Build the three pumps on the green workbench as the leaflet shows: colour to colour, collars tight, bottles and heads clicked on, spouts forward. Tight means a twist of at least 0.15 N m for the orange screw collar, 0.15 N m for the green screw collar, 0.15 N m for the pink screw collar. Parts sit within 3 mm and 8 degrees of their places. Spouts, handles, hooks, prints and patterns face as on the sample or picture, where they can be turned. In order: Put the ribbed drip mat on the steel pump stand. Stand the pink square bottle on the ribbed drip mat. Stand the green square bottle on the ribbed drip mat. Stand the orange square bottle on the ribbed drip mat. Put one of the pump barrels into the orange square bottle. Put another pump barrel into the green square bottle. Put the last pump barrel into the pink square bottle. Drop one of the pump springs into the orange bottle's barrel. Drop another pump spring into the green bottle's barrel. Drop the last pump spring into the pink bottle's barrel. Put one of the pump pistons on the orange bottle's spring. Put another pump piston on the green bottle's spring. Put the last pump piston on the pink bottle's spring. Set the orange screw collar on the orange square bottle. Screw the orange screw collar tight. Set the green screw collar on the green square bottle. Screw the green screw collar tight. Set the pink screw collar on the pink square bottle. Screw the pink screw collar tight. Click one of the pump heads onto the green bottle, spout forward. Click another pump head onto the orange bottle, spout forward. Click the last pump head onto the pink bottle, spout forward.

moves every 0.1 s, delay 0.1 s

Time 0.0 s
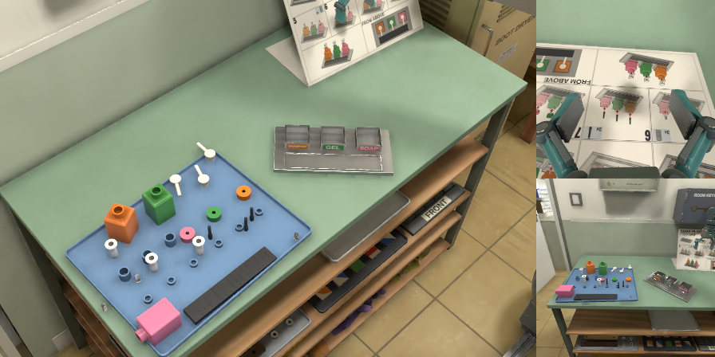C550 R556754598500600500426500433096e579700587

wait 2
R501500501
B500501500
R502500502 B500502500
R502500502 B500503500
R503500503 B500504500
R504500503 B500504500
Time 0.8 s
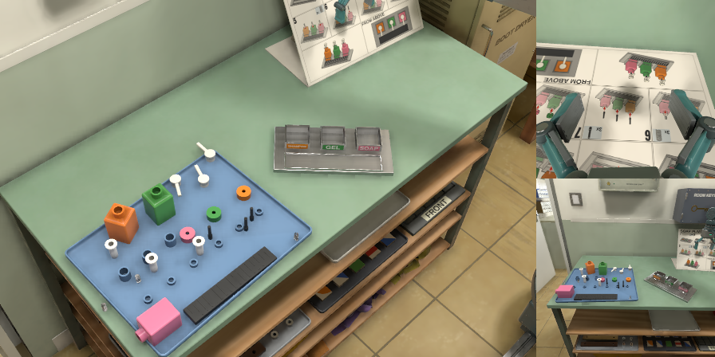C550 R556754598500600500426500433096e579700587

R504500503 B500504500
R504500504 B500505500
R505500505 B500506500
R505500505 B500506500
R507500505 B500507500
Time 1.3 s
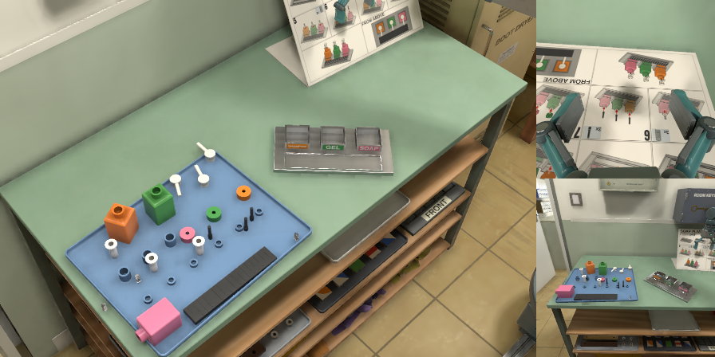C550 R556755598500600500426500433096e578700587

R507500506 B500507500
R507500506 B500508500
R508500508 B500508501
R509500509 B500509501
R509500509 B500510500
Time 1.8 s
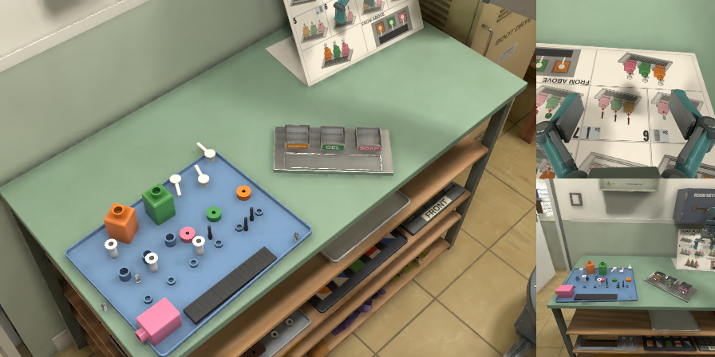C550 R556754597500600500426500433096e578700586

R510500509 B500510500
R510500509 B500511500
R511500509 B500511500
R511500510 B500512500
R511500510 B501512500
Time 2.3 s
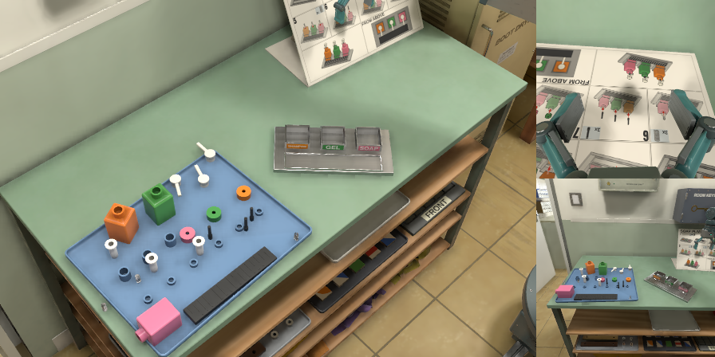C550 R556755597500600500426500432096e578700585

R512500511 B501512500
R512500512 B500513500
R514499511 B500514501
R513500511 B500514501
R513501512 B500514500
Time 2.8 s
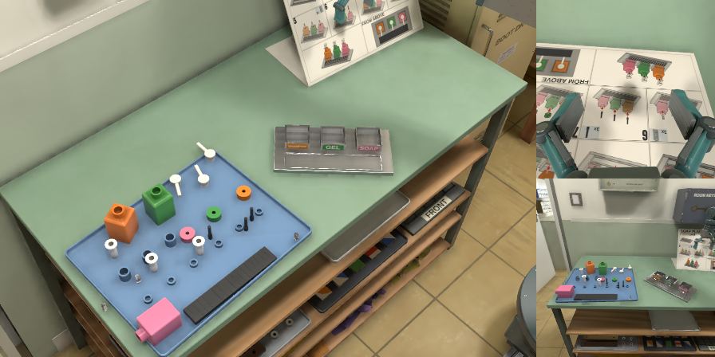C550 R555755597500600500426500432096e577700584

R515500513 B500514500
R514500514 B500515500
R514500513 B500515500
R515500514 B500516500
R516500514 B500516501
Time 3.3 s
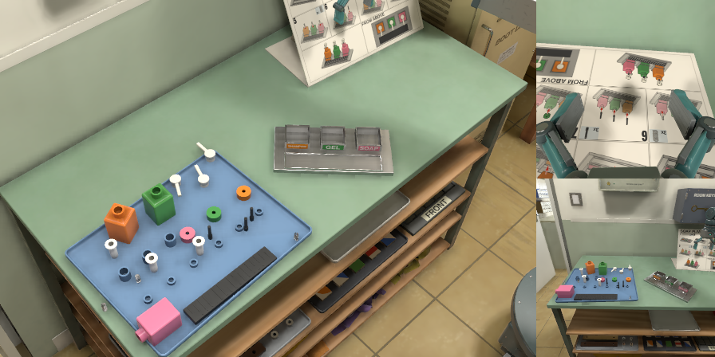C550 R555755597500600500426500432096e577700584

R516500514 B500516501
R515500514 B500516500
R516500515 B501517500
R516500515 B501517500
R516500515 B500517500
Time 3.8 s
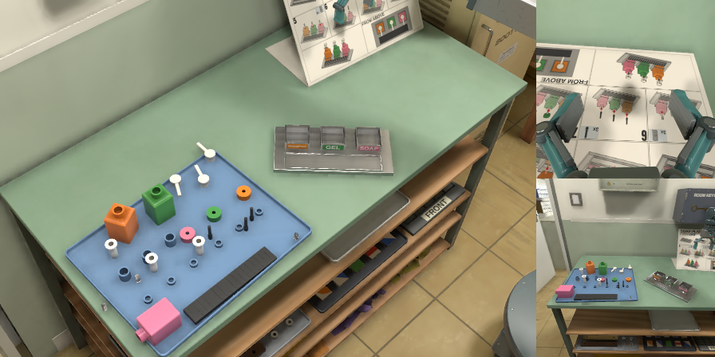C550 R555754597500600500426500432096e576700583

R517499514 B500517500
R517500515 B500517501
R516501516 B500518501
R517500515 B500518500
R517500516 B500518500
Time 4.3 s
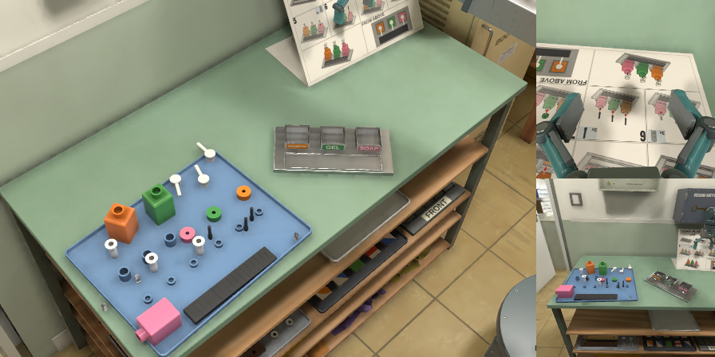C550 R555755597500600500427500432096e575700581

R518500516 B500517500
R517500516 B501518500
R517500515 B501518501
R516500516 B500518501
R518499515 B500517500
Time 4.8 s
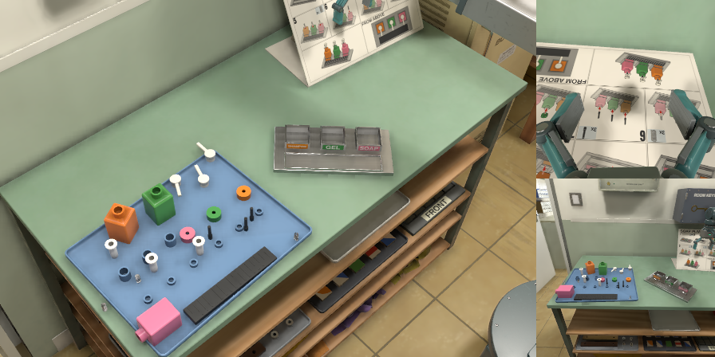C550 R555755597500600500427500432096e574700581

R518499516 B500517500
R517501516 B500518500
R517500515 B500518500
R516500515 B500518500
R517500516 B501517501
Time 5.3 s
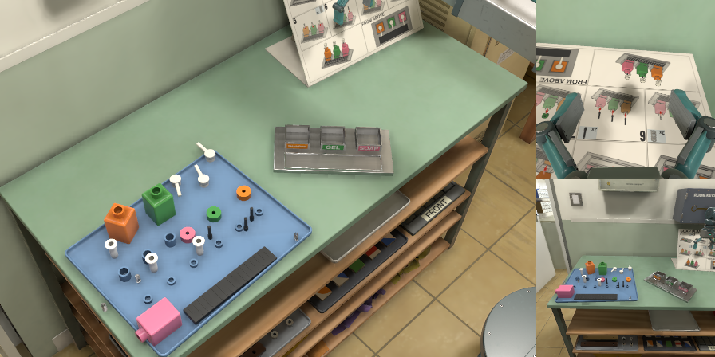C550 R555754596500600500427500432096e574700580

R517500516 B501517501
R516500515 B500517500
R516500514 B500517500
R516500514 B500516500
R515501515 B500516501
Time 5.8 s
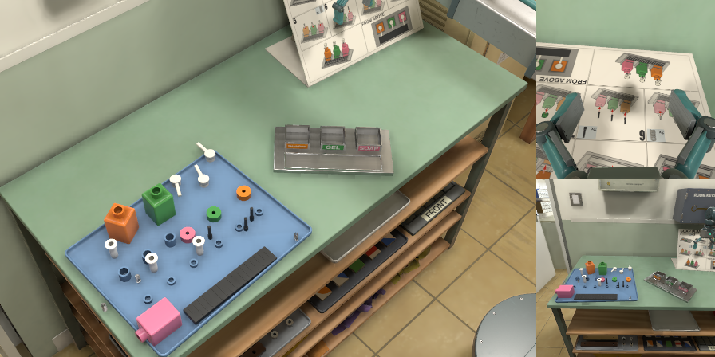C550 R555755597500600500427500432096e572700579

R516500514 B500516501
R515500514 B500515500
R515500514 B501515500
R515500514 B501515500
R513500513 B500515500
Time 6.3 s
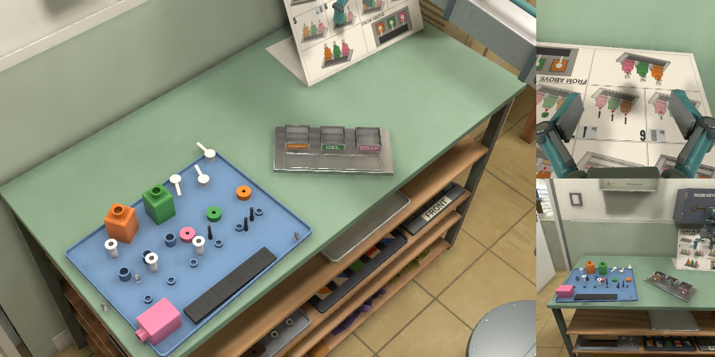C550 R555755597500600500427500432096e571700578

R514499512 B500514500
R514500512 B500514500
R513500512 B500513501
R512500511 B500513501
R512500512 B500513500
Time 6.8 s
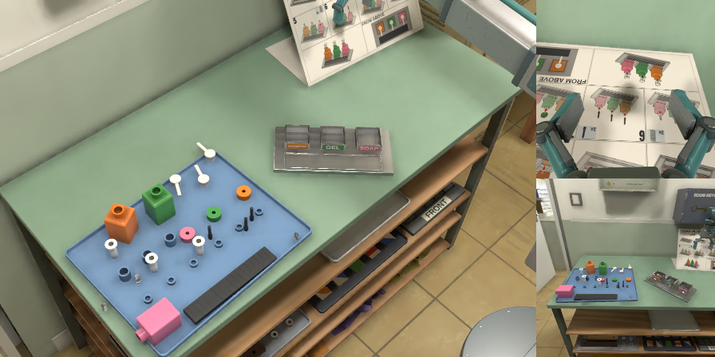C550 R555754596500600500427500432096e571700578

R512500511 B501512500
R511500510 B501511500
R511500510 B500511500
R511499510 B500511500
R510500509 B500510500
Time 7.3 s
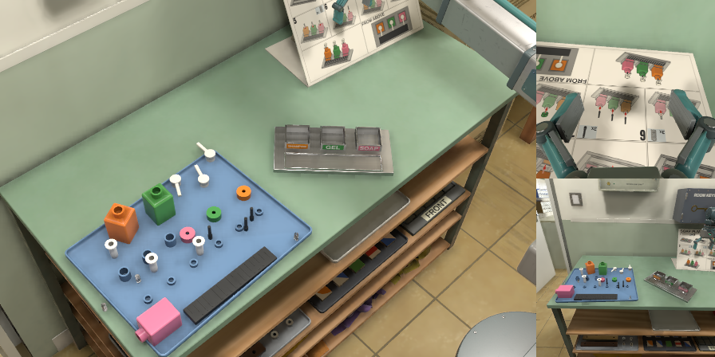C550 R555754597500600500427500432096e570700577

R509501509 B500510500
R509500508 B500509500
R508500507 B500509501
R508500508 B500508501
R507500507 B500507500
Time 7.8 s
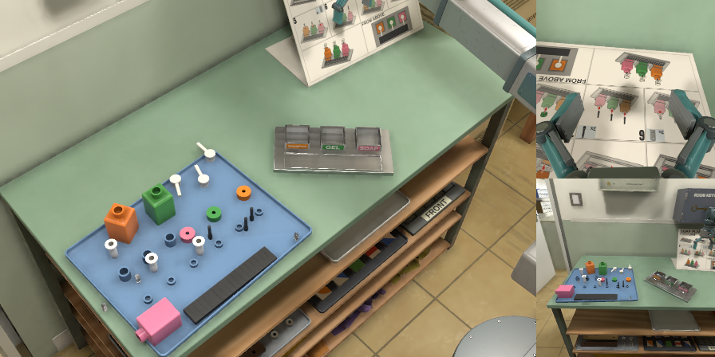C550 R555755597500600500427500432096e569700577

R507500506 B500507500
R506500506 B500506500
R505500505 B501506500
R505500505 B501505500
R504500505 B499504500
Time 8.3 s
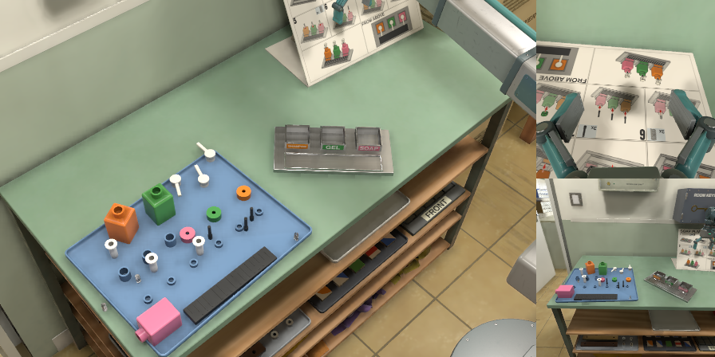C550 R555755597500600500427500432096e569700577

R504499503 B499503500
R504499502 B501503500
R502502503 B501503500
R502501502
B500501500
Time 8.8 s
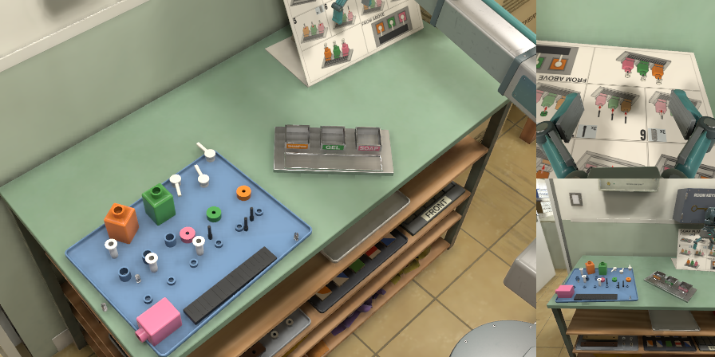C550 R555755597500600500427500432096e569700577

hold
hold
hold
hold
hold
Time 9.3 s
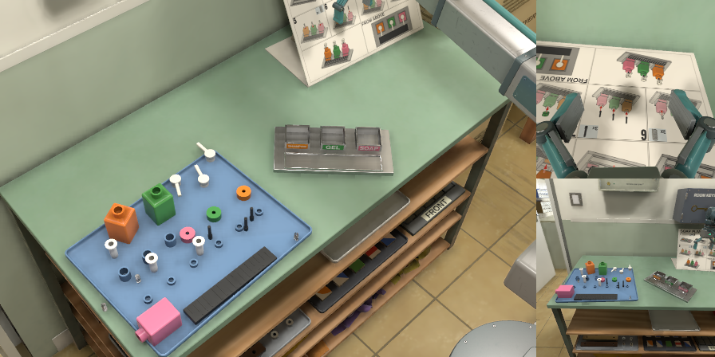C550 R555754597500600500427500432096e569700577

R496496490
R491493478499500499492
R483494460498500498500
R477499447497500497487
R473503438497500497500
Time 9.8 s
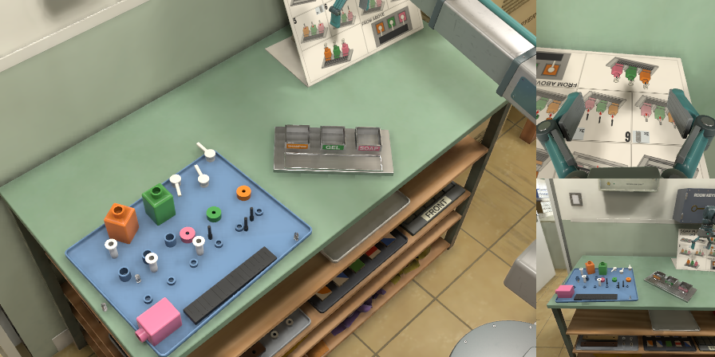C550 R550753587502600498427500432084e565699568

R472505435497500497494
R472505434497500497500
R472505434497500498494
R472505434496500498500
R472505434496500497494
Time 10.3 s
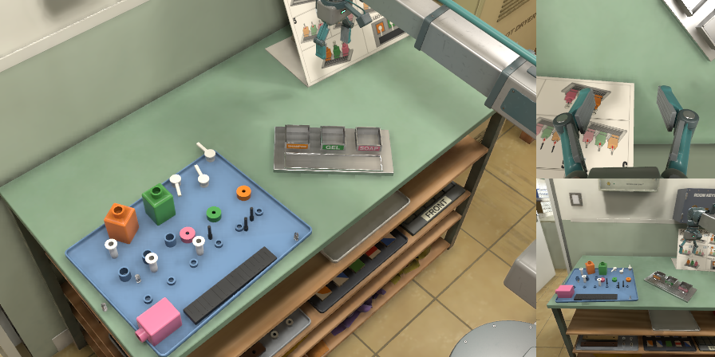C550 R540755562506600495427501432073e555701550

R471505434496500497500
R471505434497500497494
R472505434497500498500
R472505435497500498494
R472505435496500497500
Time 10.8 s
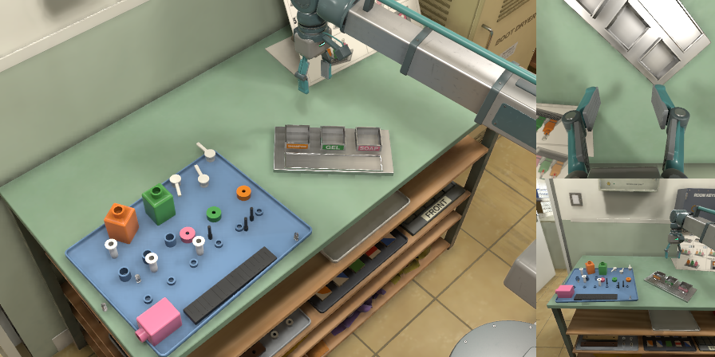C550 R528757534510599491427501432060e543703527

R472505434496500497494
R472506434496500497500
R472506434497500497494
R472505434497500497500
R471505434496500497494
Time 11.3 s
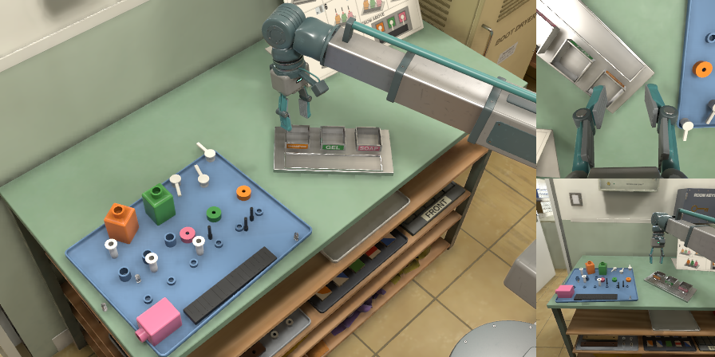C550 R516759506514598486427501431045e531706505

R472505434496500498500
R472505435496500498494
R472505434496500498500
R471505434497500497494
R471505434497500497500
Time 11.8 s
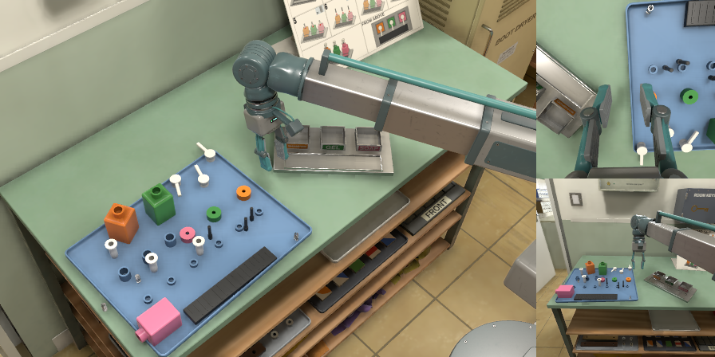C550 R504761479518597481427500431033e519708484

R472505434497500497494
R472505434496500497500
R472505434496500497494
R472505435496500497500
R472505434496500498494
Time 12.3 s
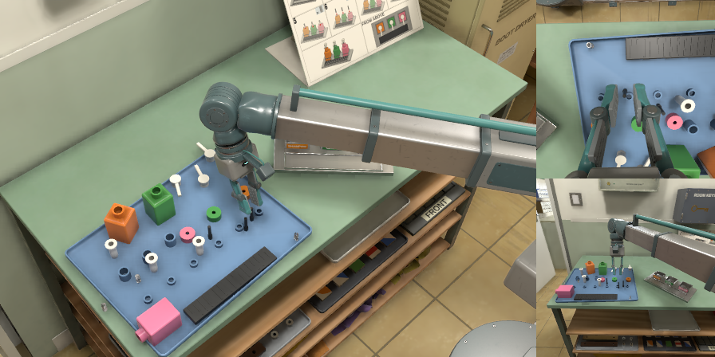C550 R491764448523595477427501431018e502711457

R472505434497500498500
R471505434497500498496
R471505434497500497500
R471505434496500497492
R472505435496500497500
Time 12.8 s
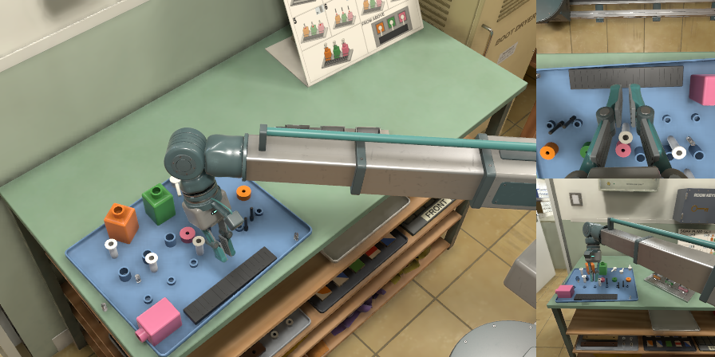C550 R478766420527593473428501431003e488714435

R473506437496500498500
R478509449497500498500
R485511464
R492509481
hold
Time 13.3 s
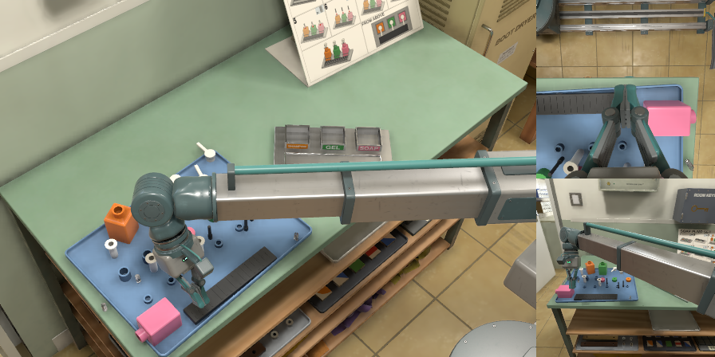C550 R470769401529591470428500431000e479717421

hold
hold
hold
R502511503
R503523505
R505534507500501500500
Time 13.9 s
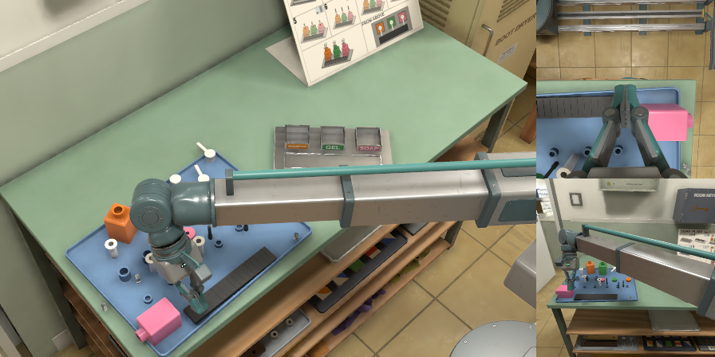C550 R470771400529591469428500431000e478719419

R505538507
R504535505
R502530503
R501521501
R500513501
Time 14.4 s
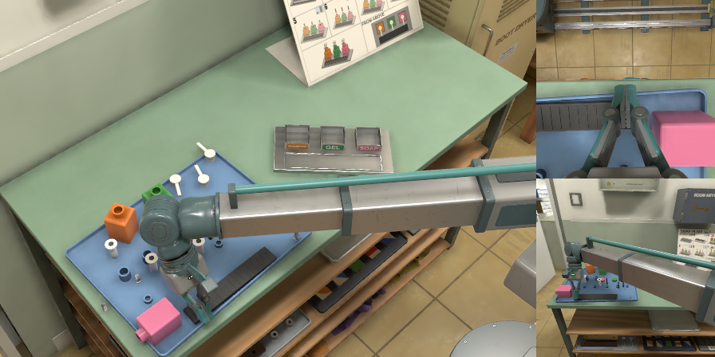C550 R472786402529591469427500432000e480732421

hold
R498502502500501500500
R496501503500503500500
R495501505500504500500
R493501507500506500500
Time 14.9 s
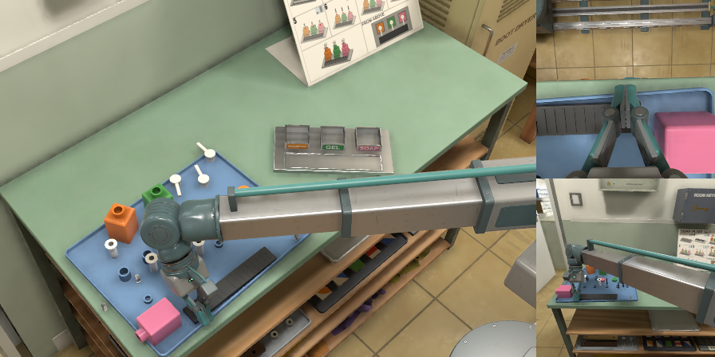C550 R471788403528591469426500433000e480734422

R492501509500507500500
R491500511500507500500
R490501511500507500500
R491501511501507500500
R492501510501507500500
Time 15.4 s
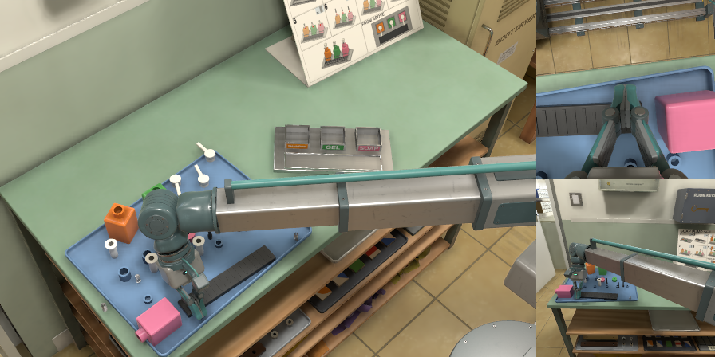C550 R468788407525590466420500440000e479735426

R494501508500506500500
R495500506500505500500
R497500504
hold
hold
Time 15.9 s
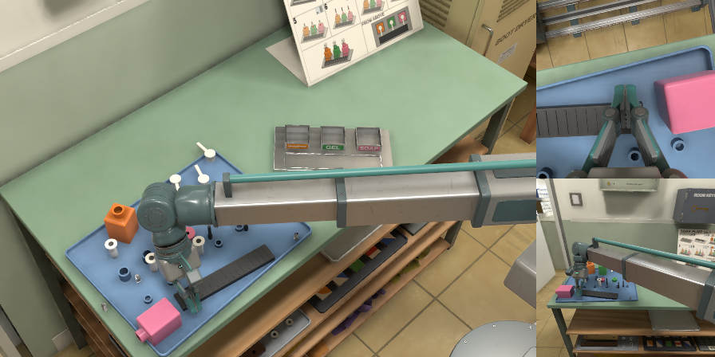C550 R466788409523591464416500446000e478735430

hold
R501496502501502500500
R501491504502506501510
R503490506503512501508
R504492507504517502511
R505495507505521502500
